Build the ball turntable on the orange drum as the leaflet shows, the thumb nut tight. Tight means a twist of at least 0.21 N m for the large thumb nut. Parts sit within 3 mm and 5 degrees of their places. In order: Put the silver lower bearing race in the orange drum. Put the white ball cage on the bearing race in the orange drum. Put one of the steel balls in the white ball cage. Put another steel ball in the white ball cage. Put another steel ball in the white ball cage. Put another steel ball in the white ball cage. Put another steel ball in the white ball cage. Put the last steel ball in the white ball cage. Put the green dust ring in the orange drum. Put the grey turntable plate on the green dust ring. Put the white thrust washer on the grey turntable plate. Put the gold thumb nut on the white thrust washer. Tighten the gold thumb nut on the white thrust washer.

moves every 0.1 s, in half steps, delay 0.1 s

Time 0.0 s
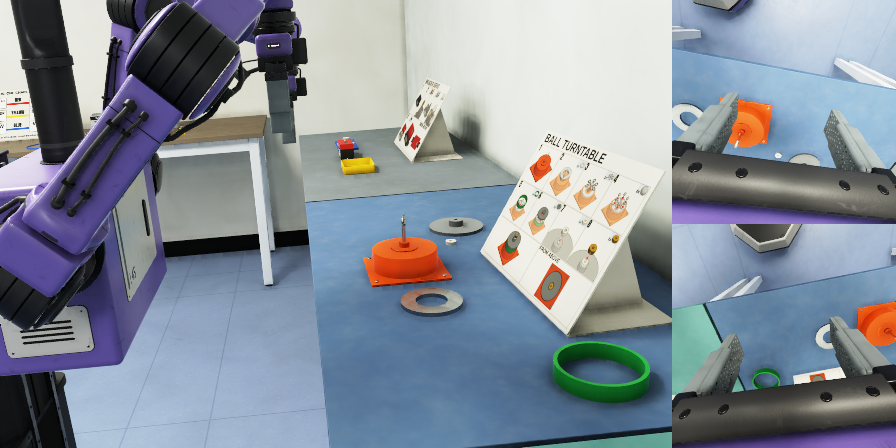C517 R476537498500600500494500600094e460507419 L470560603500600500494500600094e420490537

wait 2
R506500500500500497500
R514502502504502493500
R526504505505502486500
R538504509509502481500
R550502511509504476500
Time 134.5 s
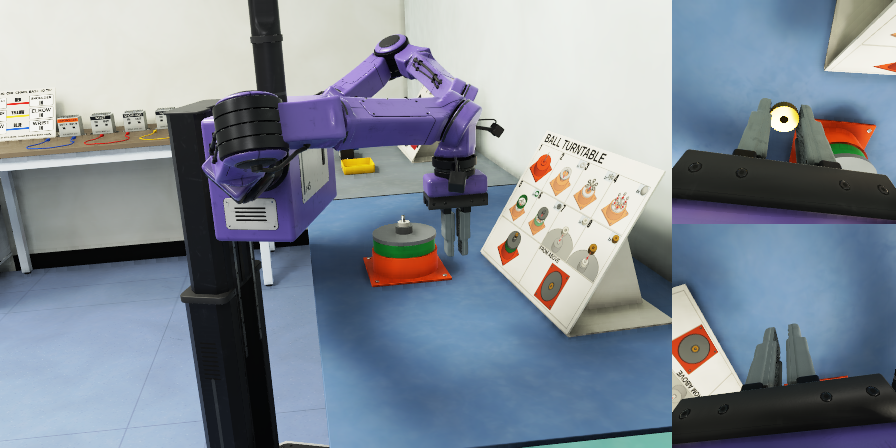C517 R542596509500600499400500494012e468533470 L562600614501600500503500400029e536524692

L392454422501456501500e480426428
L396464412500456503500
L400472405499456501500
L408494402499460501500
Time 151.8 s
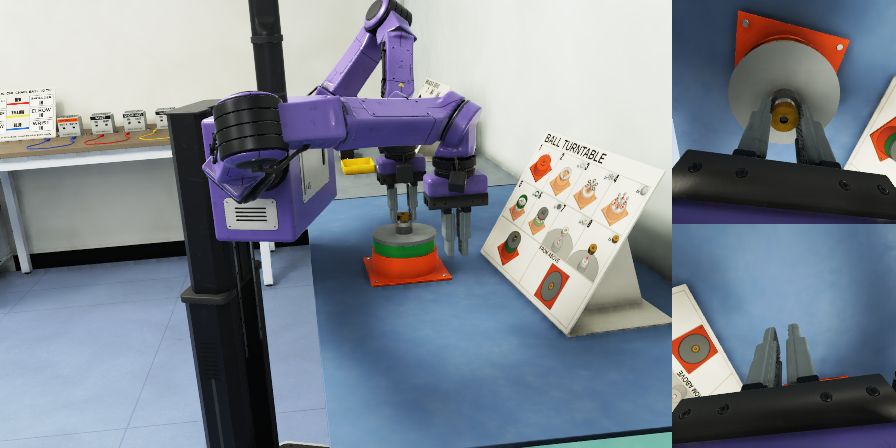C517 R542596509500600499400500494012e468533469 L527603583500600500600500500029e531504655

L499500499500634500500e556562523
L499500499500634500500
L499500499500636500500
L499500499500636500500e543564516
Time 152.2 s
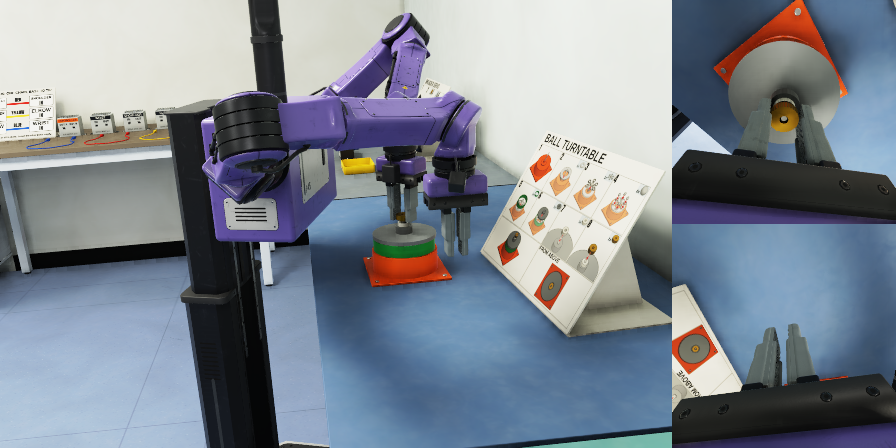C517 R542596508500600499400500494012e468533469 L528603583500600500569500427029e541515659

L499500499500636500500
L499500499500636500500
L499500499500634500500e533562509
L497500500500634500500
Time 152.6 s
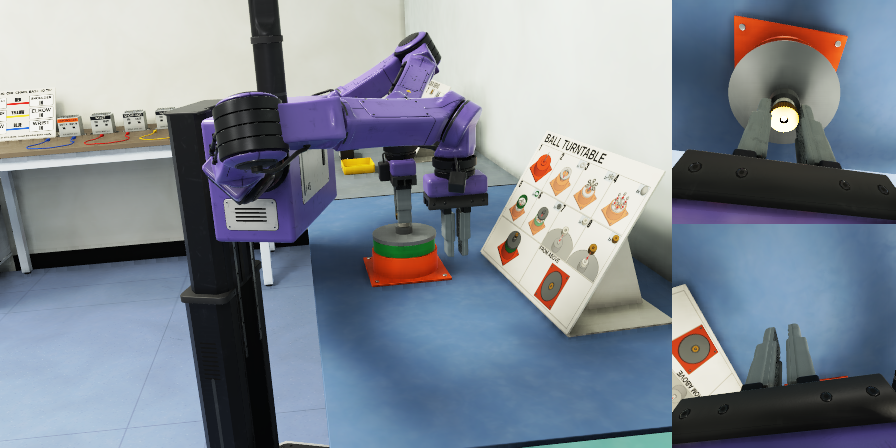C517 R542596509500600499400500494012e468533470 L528603583500600500493500400029e548525661

L497500500500634500500
L497500500500636500500e523562505
L499500501500636500500
L499500501500636500500e518566501
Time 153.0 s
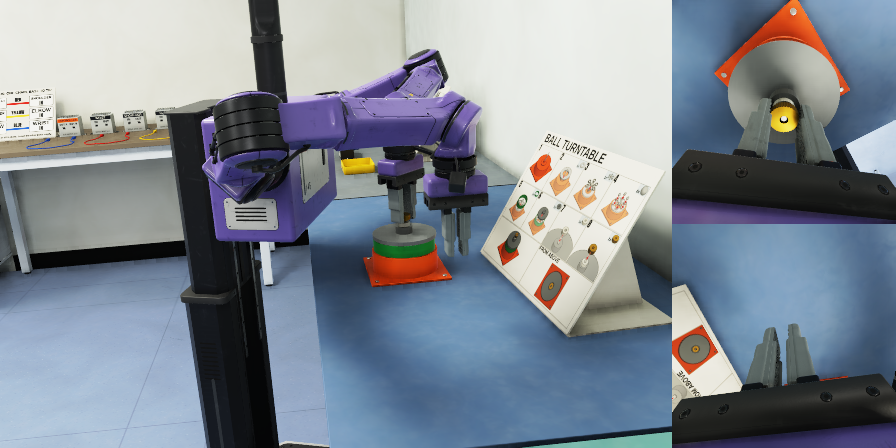C517 R542596508500600499400500494012e468533469 L528603583500600500423500436029e552536662

L499500501500636500500
L499500501500636500500e513564495
L499500501500636500500
L500500500500632500500e508560494
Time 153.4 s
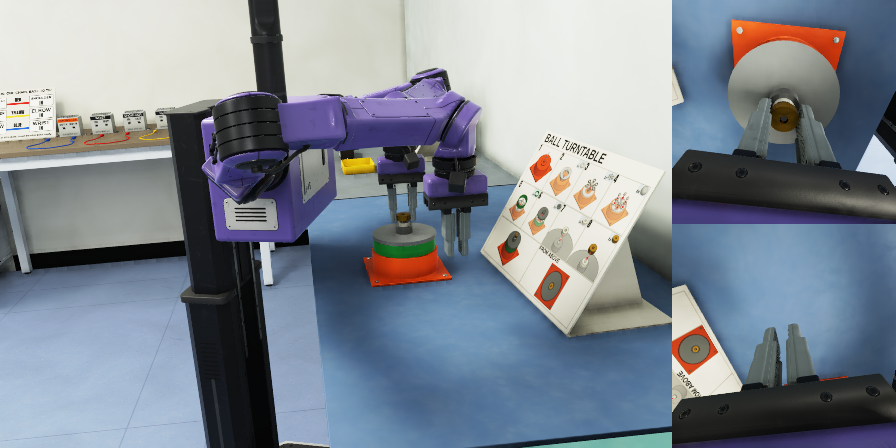C517 R542596508500600499400500494012e468533470 L527603583500600500401500513029e555547663

L500500500500612500500
L500500500500586500500e504550493
L500500500500552500500
hold
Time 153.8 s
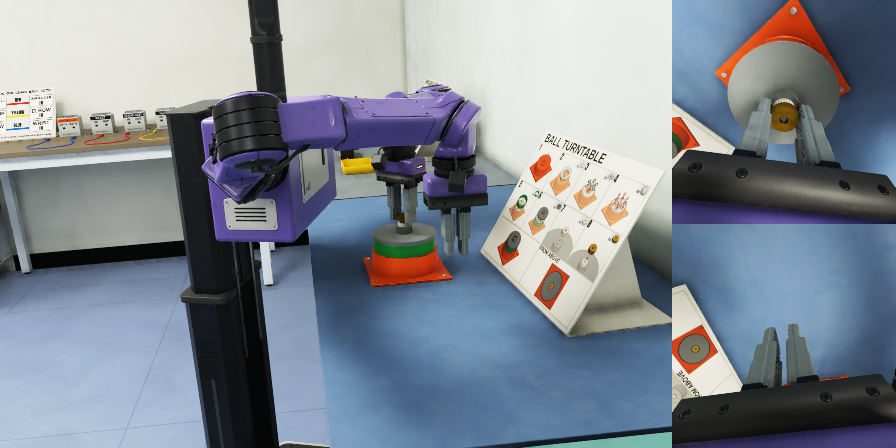C517 R542596508500600499400500494012e468533470 L527603583500600500433500574029e557556662

hold
hold
L500500500500500500515
L500500500500500500509
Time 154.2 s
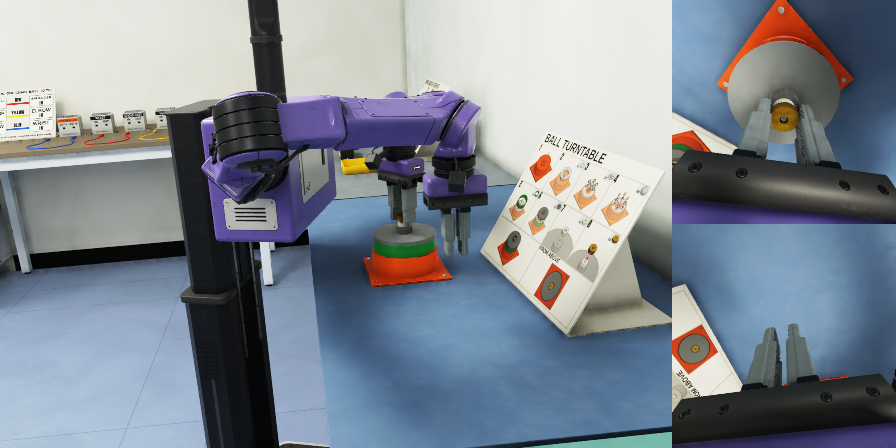C517 R542596509500600499400500494012e468533470 L527603583500600500441500581029e557558661

hold
hold
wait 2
L500500500500496500500
L500500500500476500500e500496500
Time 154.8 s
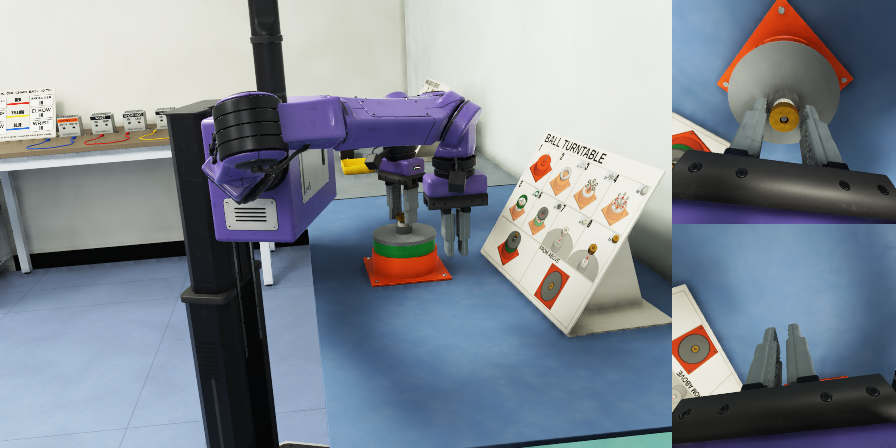C517 R542596508500600499400500494012e468533470 L527603583500600500441500581038e557558661

L500500500500450500500
L499500501500416500500
L499500501500388500500e496450507
L500500500500372500500
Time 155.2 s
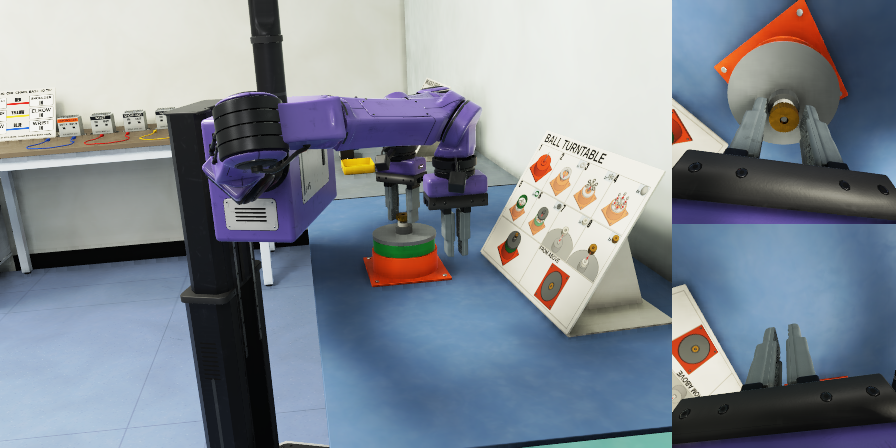C517 R542596508500600499400500494012e468533470 L527603583500600500418500557038e557556662

L500500500499366501500e492444509
L500500500500364500500
L500500500499364501500e487444505
L500498500500364500500
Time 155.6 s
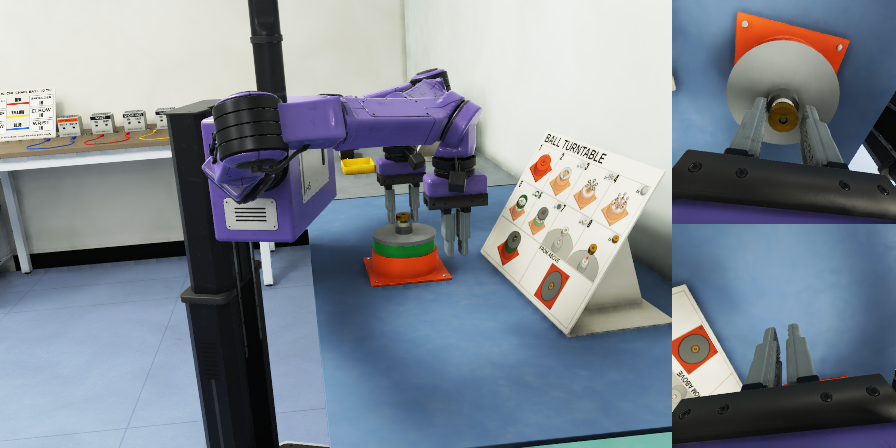C517 R542596508500600499400500494012e468533470 L527604583500600500402500480038e555545663

L500498500500364500500e484446502
L500498500500364500500
L500500500500364500500
L500498500500364500500e474440495
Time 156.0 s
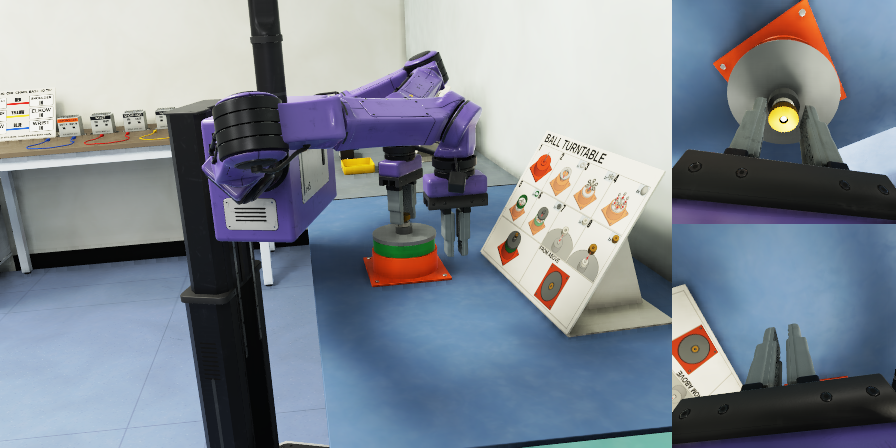C517 R542596508500600499400500494012e468533470 L527604583500600500448500415038e552535662

L500498500500364500500
L500498500499364501500
L500500500499364501500e467440491
L500500500500364500500
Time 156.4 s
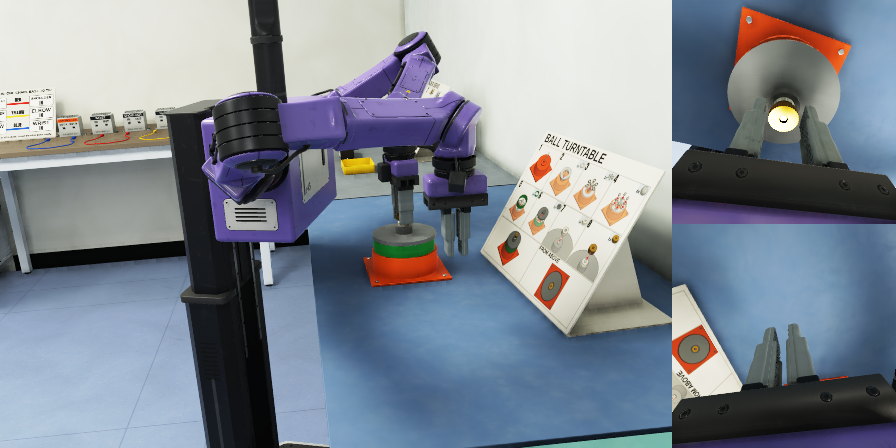C517 R542596508500600499400500494012e468533470 L527603583500600500528500404038e547524661

L499500501501364501500e461442485
L500500500500364500500
L500498500500364500500e451444482
L500498500500366500500
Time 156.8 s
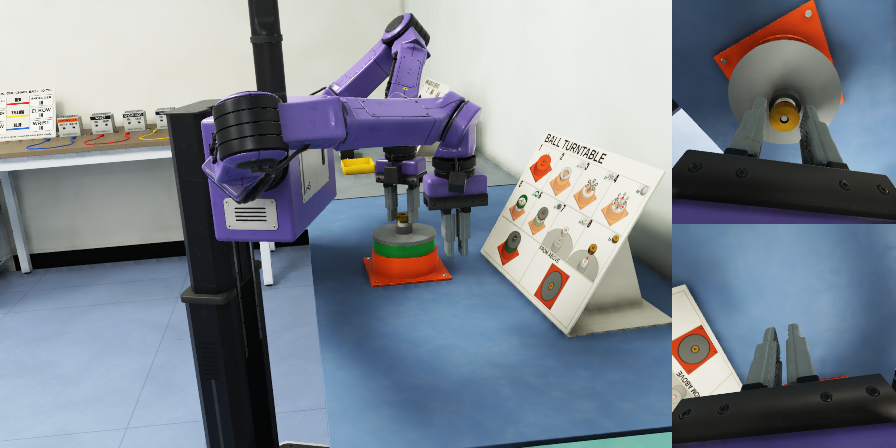C517 R542596508500600499400500494012e468533470 L527604583500600500589500455038e540514659

L500498500499366501500
L500500500499364501500e437446473
L499500501500364500500
L499500501501364501500
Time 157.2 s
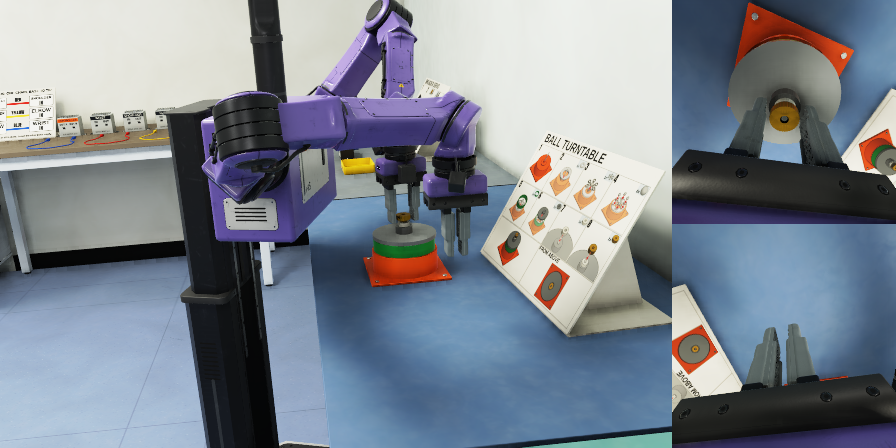C517 R542596508500600499400500494012e468533470 L527604583500600499594500535038e530503654

L500498500500366500500e428458465
L500498500500364500500
L500500500500368500500e441474472
L501500501499388501500e460484478
